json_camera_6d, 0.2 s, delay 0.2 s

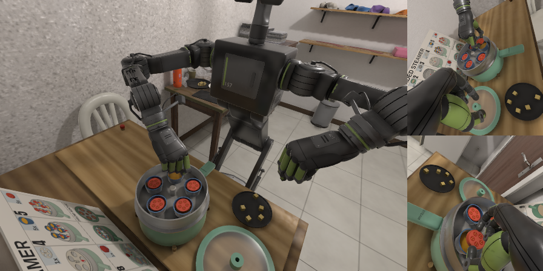R -83 101 550, -8 81 59, 69 47 -55, 16, tips 17 24 107, 17 67 108, 6 43 68, -10 41 61, -21 40 55. L 202 96 424, -9 81 58, 99 14 -4, 9, tips 15 -29 124, 15 -64 125, 6 -43 75, -10 -40 66, -21 -39 59. Base. Camera 1378, 8 -80 -59
{"right": {"position": [-0.083, 0.101, 0.550], "rotation": [0.717, -0.364, 0.594, 0.693, 0.467, -0.550], "gripper": 0.016, "thumb": [0.017, 0.024, 0.107], "index": [0.017, 0.067, 0.108], "middle": [0.006, 0.043, 0.068], "ring": [-0.010, 0.041, 0.061], "little": [-0.021, 0.040, 0.055]}, "left": {"position": [0.202, 0.096, 0.424], "rotation": [0.115, -0.572, 0.812, 0.990, 0.136, -0.044], "gripper": 0.009, "thumb": [0.015, -0.029, 0.124], "index": [0.015, -0.064, 0.125], "middle": [0.006, -0.043, 0.075], "ring": [-0.010, -0.040, 0.066], "little": [-0.021, -0.039, 0.059]}, "base": [0.000, 0.000, 0.000]}

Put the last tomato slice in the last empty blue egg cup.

{"right": {"position": [-0.084, 0.114, 0.559], "rotation": [0.702, -0.376, 0.605, 0.708, 0.460, -0.536], "gripper": 0.014, "thumb": [0.017, 0.025, 0.106], "index": [0.017, 0.065, 0.107], "middle": [0.006, 0.043, 0.068], "ring": [-0.010, 0.041, 0.060], "little": [-0.021, 0.040, 0.055]}, "left": {"position": [0.202, 0.095, 0.424], "rotation": [0.115, -0.572, 0.812, 0.990, 0.136, -0.044], "gripper": 0.009, "thumb": [0.015, -0.030, 0.124], "index": [0.015, -0.064, 0.126], "middle": [0.006, -0.043, 0.075], "ring": [-0.010, -0.040, 0.067], "little": [-0.022, -0.039, 0.059]}, "base": [0.000, 0.000, 0.000]}
